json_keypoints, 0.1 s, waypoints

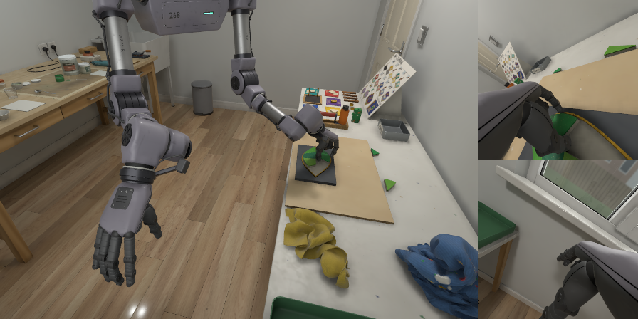R 575 -423 173, 14 -1 -99, 61 -79 10, 96, tips 15 -12 123, 26 105 124, 5 106 125, -16 106 122, -40 102 103. L 440 348 40, -4 8 -100, -12 -99 -7, 27, tips 15 -18 124, 23 -75 125, 5 -44 70, -11 -40 63, -27 -39 56. Base. Camera 960 -496 620, -66 52 -55, 61 79 2
{"right": {"points": [558.8, -421.2, 291.8, 539.5, -377.4, 167.4, 610.5, -468.5, 178.5], "thumb": [15.0, -12.0, 123.1], "index": [25.9, 105.4, 124.4], "middle": [5.0, 106.3, 125.3], "ring": [-16.1, 106.2, 121.7], "little": [-39.7, 102.0, 103.2]}, "left": {"points": [444.3, 338.4, 159.2, 437.2, 324.2, 38.0, 443.0, 370.9, 41.4], "thumb": [14.5, -17.5, 124.4], "index": [23.1, -75.4, 125.2], "middle": [5.0, -44.1, 70.1], "ring": [-11.4, -39.9, 63.0], "little": [-27.3, -38.6, 56.0]}, "base": [0.0, 0.0, 0.000]}

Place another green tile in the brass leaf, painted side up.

{"right": {"points": [558.9, -421.5, 291.7, 539.6, -377.7, 167.3, 610.6, -468.7, 178.3]}, "left": {"points": [444.4, 337.5, 159.9, 437.3, 323.2, 38.6, 443.1, 370.1, 42.0], "thumb": [14.6, -17.2, 124.4], "index": [22.8, -74.0, 125.0], "middle": [5.0, -43.8, 73.4], "ring": [-11.4, -39.9, 66.0], "little": [-27.5, -38.1, 58.3]}, "base": [-0.1, 0.3, 0.000]}
